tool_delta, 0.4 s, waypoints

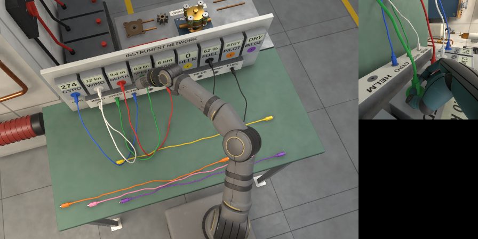R -146 999 559, -11 74 66, -92 17 -34, 3, tips 17 27 91, 16 47 92, 6 37 53. Base. Camera 1181, -1 93 37, 100 1 0

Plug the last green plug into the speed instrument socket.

R494495507500500500497t501526481i506476479m500500500 B500500500
